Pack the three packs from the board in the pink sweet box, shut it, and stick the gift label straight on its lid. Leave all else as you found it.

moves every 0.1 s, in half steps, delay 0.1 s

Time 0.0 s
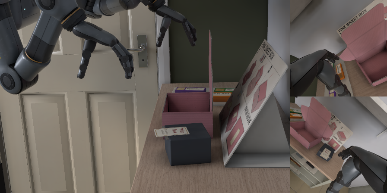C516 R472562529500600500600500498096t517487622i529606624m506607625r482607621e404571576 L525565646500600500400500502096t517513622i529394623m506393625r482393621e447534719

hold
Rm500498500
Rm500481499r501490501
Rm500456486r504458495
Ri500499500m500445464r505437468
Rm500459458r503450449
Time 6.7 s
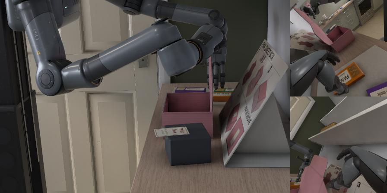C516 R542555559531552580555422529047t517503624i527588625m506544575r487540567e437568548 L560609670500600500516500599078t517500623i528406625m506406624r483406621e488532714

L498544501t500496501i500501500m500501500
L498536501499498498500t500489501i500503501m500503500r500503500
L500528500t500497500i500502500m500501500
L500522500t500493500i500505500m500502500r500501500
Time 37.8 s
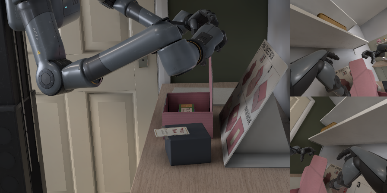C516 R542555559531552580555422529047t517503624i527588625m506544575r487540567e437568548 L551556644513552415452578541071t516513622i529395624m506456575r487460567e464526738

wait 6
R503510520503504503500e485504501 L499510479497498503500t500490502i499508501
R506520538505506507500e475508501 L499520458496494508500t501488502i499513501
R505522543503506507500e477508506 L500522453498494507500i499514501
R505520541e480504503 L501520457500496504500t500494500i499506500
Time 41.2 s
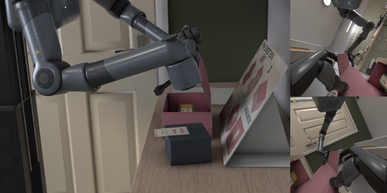C516 R530569577543550575474427563041t518509624i527589625m506544570r487541562e434568546 L537570628525550417539573556046t518495624i528409625m506456575r487460567e472535728

R497510497469506486500i500498500r500500502 L498510505528494477500t497503500
R497510497468510488500 L498510505529490481500t497507499i500500501
R497508497467516491500t499497500i500499501m500500502r500499502 L497508503530484484500t498508499i500499500
R499504496468518495500t500495500i500501501m500500503r500500502 L499506503529482487500t499507499
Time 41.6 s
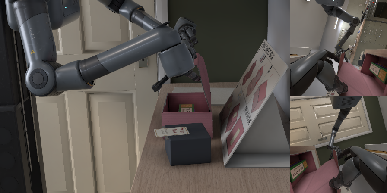C516 R529572576551559562470444578045t517506624i528590625m506544571r487541563e430568545 L537572629536559428546556569049t515498624i528407625m506456575r487460567e470530732

R500500496469520497500t500494499i500502500m500500503r500500503 L501500502528480490500t501502500i500501500
R502498495469522497500i500502500m500500502 L503498503530480489500t502499500
R505496496469520497500t500497500 L505498502530480489500t502497500
R507494497470516494500m500500501 L509496501529482487500
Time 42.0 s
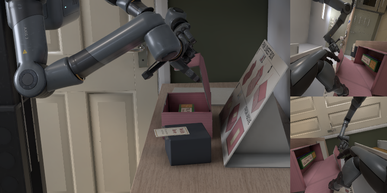C516 R529572574561569538482466592052t517501623i528594625m506544574r487541566e423568544 L537573630551569449539535585056t515503623i528405625m506456575r487460567e469522737

R510494498470510488500i500499500 L511494500527490481500i500504500
R513492501470502483500 L514494497525498476500i499505501
R516494503474494482500 L516496496521506477500i499506501
R518494502479488482500 L518496496518514479500
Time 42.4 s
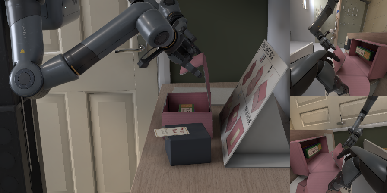C516 R531571573570570517487489599054t517499624i528594625m506544575r487541567e421568542 L539571631564570467535512593054t517501623i528404625m506456575r487460567e474510737

R522498501487478488500 L522500496512520485500
R524500502493472494500e545490483 L524504495507528491500i499505500
R526502501497470497500 L528506494503532497500
R524504502501472502500 L526508495501530502500
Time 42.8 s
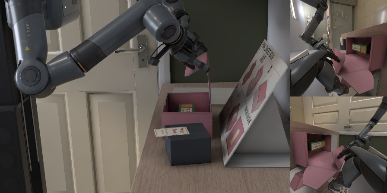C516 R536570573573564522469502595054t517499624i528594625m506544575r487541567e430565537 L544571629566564461552498586052t517501623i528407625m506456575r487460567e479510734

R519508499509480507500 L520510497494520507500
R512510498519490510500 L515512499486508514500
R507512497524496512500 L509516501481504518500i500503501
R505512496524500512500 L507516502479502518500
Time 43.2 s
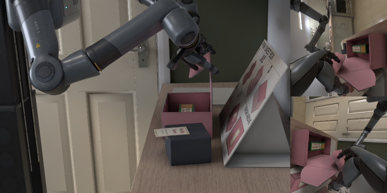C516 R539572573567565535458494590054t517499624i528594625m506544575r487541567e436564536 L547572628557566450562506579052t517501623i528408625m506456575r487460567e481515731

R502510499516508509500 L502512499486492514500i500501501
R498506505508518505500 L496508495495480508500
R489504510502528506500 L488504492498470505500t501500501
R484504514500534506500t501501500 L482502487500466504500i500499500
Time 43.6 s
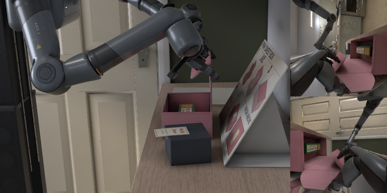C516 R540573574565565540464480591054t516498624i528594625m506544575r487541567e435565539 L547574628553566447556520581051t516501623i528409626m506456575r487460567e479520731

R485502516500536506500 L481502484500464506500
R489502517501536508500 L485504482501464508500t503498501
R492502518501532508500t502504500 L487502481499468509500t502495501r500500499
R490502519503526509500t503505501e471512536 L489500481497472510500t502490501i500504500m500500498r500500497
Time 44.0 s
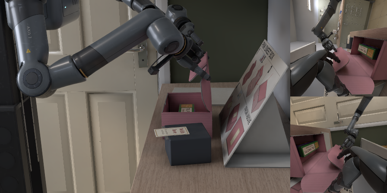C516 R537574576569569522490479597057t515496623i528594625m506544575r487541567e425568544 L544575627562569463533521592056t515505623i528408626m506456575r487460567e476519734

R491500521505520509500t503506501 L488500479497478510500t502485501i500508500m500500497
R492498520507516506500t503506501 L488500479497482510500m500500497r500500497
R494500517508514505500t503507501 L488502479495486508500i500505500m500500497r500500497
R495498517508510505500 L490502478494490507500t501492500m500500497r500500497
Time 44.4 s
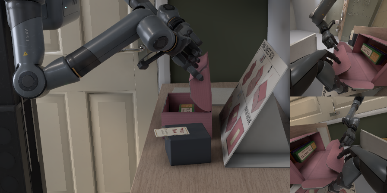C516 R535574580568572513507476597056t517497623i528594625m506544575r487541567e420570550 L541574624563572472515524596044t516496624i527415626m506456572r487460564e477516733

R495500517508508504500t502506501e490502508 L490502480492492507500t500495500i500500499m500500497r500500497
R496500517508504504500e490500497 L492500484490494508500t500497500i500497500m500500497r500499498
R497500516507502502500e493498492 L496498489486494509500t501498500m500500499
R499500513504502500500e494496489 L498496490483494513500t501499500i500496500m500500501r500499501
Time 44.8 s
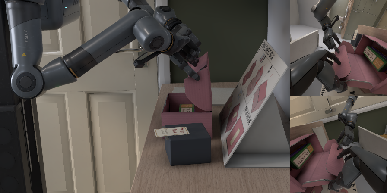C516 R534574583566574513514471595053t517499623i528594625m506544575r487541567e418571552 L539574621561574472508529595040t515494624i527418625m506456568r487460560e477520733

R499500513504502500500t501504501 L501494491478492517500m500500503r500500502
R499500513 L504492492473490521500i500498500r500500503
R499500513503500501500 L506492493470490522500t502498500m500500502r500501503
R500502511 L506490493471492519500t502501500i500496500m500500505r500501505
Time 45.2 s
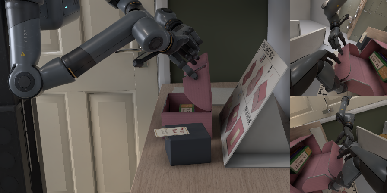C516 R533573586566574514515468594053t517499624i528593625m506544575r487541567e417570551 L539573619555576464498544590044t515496623i527414625m506456570r487459562e472528733

L503492497481494513500t502505501i501493500
L501496497t502505501
R501502504 Lt502504501
Lt503501500
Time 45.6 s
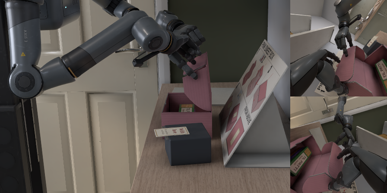C516 R533573587566574515515468593053t517499624i528593625m506544575r487541567e417570551 L540572618549576457490554583054t516502624i528408625m506456575r487460567e468534732

Rt501504500 Lt503499500
R500502504 L498500501496500501500t503497500
R491506505502500499500 L493502503491502505500t502496500
R481510505505500496500 L487506505487506511500
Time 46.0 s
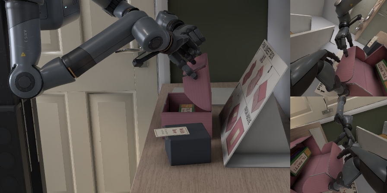C516 R533573587566574515515468593053t517499623i528593625m506544575r487541567e417570551 L540572618549575456490555583056t516505623i528407625m506456575r487460567e467534731

R474512505505500496500t501504501 L482508509484508514500t502496501
R474514505503498497500 L482510509482508515500t502496501
R474518505500496496500 L482512509484512514500t502496501
R474520505 L484514508484514514500t502496501
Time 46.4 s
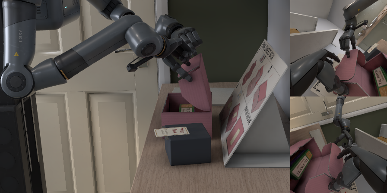C516 R528575587567572518514464592053t516499624i528594625m506544575r487541567e410570552 L536573620539574445488563577055t517503623i528407625m506456575r487460567e463538732

R472524506499496496500 L484518508485516516500t502496500
R472526506496494495500i500499500 L482520509485518516500t502496500
R474528505496494495500t502503500 L482520509486520514500
R476530505496494495500e474494503 L483522506486520514500
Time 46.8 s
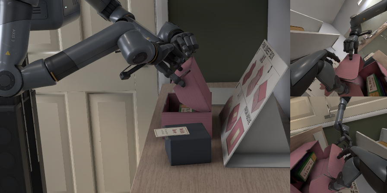C516 R522580588569569519509465593053t516500624i528594625m506544575r487541567e403569552 L532577621523571433490570571053t517501623i528407625m506456575r487460567e462539732

R479532506493492494500 L486524503490516512500
R481528505493494494500 L488522502493512511500
R488520502i500498500 L494518502498508507500t501497501
Rt501502501
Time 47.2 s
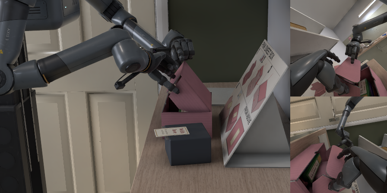C516 R518585589572567520504467594053t517500623i528594625m506544575r487541567e397567552 L527581622509566426492575566053t518501623i528407625m506456575r487460567e464540730

hold
Ri500498501
R503504501 Lt500498500
R501508502496502500500i500498501 L499506498t499498500
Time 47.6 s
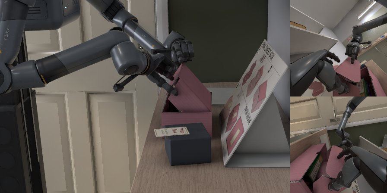C516 R517586589572567520503468595054t517499624i528594625m506544575r487541567e397567552 L527582622507567426492575566052t518500624i528407625m506456575r487460567e465539729

R499516503493506498500t500501500 L497512499
R495526504492506495500t500504500i500494500m500500499r500500499 L493520498504500500500
R491534503491504488500t500508501i499490501m500500497r500500497 L490528497511500500500
R488534502493500488500t500511501i499489501 L490530495516498496500t500499500
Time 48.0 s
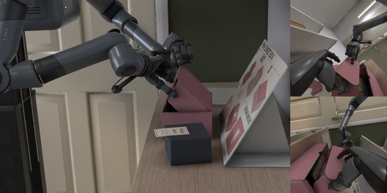C516 R516588590574566516505471596054t517499624i528593625m506544575r487541566e394566553 L526584622506568427492573567052t517500624i528407625m506456575r487460567e465540729

R492530501494500489500t501508501i500492501m500500497r500500497 L490528491519498493500t500502501i500497500
R496528500495500491500m500500497r500500497 L492526490519498493500t500507500i500494500
R497524499493500494500t501504500i500495500 L494522496519498493500t501507500i501494500
R496518495491500499500t501501500i500498500m500500499r500500499e492498507 L493516505524494495500t501505499
